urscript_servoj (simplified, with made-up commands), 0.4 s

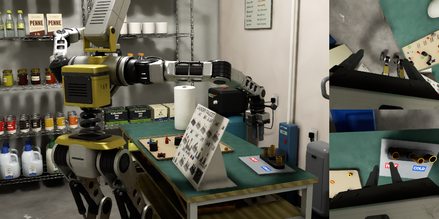R joints 95 79 -122 66 -79 62 20, 387 -611 105, 6 -4 -100, -57 -82 0, 30. L joints 125 38 -113 71 -65 99 -149, 511 264 410, 0 0 -100, 2 -100 0, 110. Torso joints 391. Base. Camera -1358 -988 581, 88 43 -19, 44 -90 -2
right: servoj([1.6568, 1.3727, -2.1296, 1.1454, -1.3703, 1.0811, 0.3409])
right: rq_move(186)
left: servoj([2.1797, 0.6592, -1.9646, 1.2430, -1.1261, 1.7249, -2.5938])
left: rq_move(0)
set_torso([0.391])
set_base([0.000, 0.000, 0.0000])

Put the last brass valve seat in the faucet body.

right: servoj([1.6556, 1.2921, -2.1042, 1.3620, -1.4916, 1.0781, 0.6673])
set_base([0.000, 0.000, -0.0002])
